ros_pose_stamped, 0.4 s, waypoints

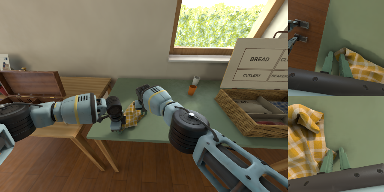R 648 28 16, 12 0 -99, 17 -99 2, 17. L 507 164 14, 0 0 -100, 100 7 0, 17. Base. Head 3 39. Camera 192 4 540, 78 4 -63, 5 -100 0
right_pose: {position: {x: 0.6478, y: 0.0275, z: 0.0159}, orientation: {x: 0.995, y: 0.085, z: 0.060, w: 0.006}}
right_gripper: {position: 0.0170}
left_pose: {position: {x: 0.5072, y: 0.1641, z: 0.0141}, orientation: {x: 0.682, y: 0.731, z: 0.002, w: 0.001}}
left_gripper: {position: 0.0173}
base: {forward: 0.0000, left: 0.0000, turn_left: 0.000}
head: {pan: 0.050, tilt: 0.680}

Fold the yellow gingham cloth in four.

right_pose: {position: {x: 0.6440, y: 0.0266, z: 0.0267}, orientation: {x: 0.994, y: 0.089, z: 0.060, w: 0.005}}
right_gripper: {position: 0.0240}
left_pose: {position: {x: 0.5063, y: 0.1636, z: 0.0201}, orientation: {x: 0.679, y: 0.734, z: 0.000, w: -0.002}}
left_gripper: {position: 0.0239}
base: {forward: 0.0001, left: 0.0000, turn_left: 0.000}
